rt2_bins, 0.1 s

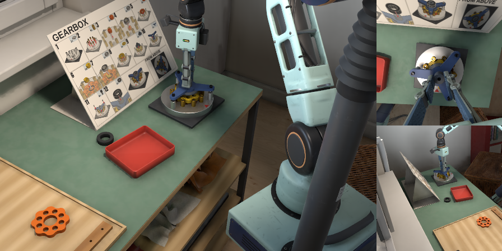R 581 -111 105, 0 0 -100, 61 -79 0, 27. Base. Camera -346 660 903, 59 -50 -63, -62 -78 4

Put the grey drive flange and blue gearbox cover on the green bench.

0 128 128 132 128 128 128 255 128 128 128
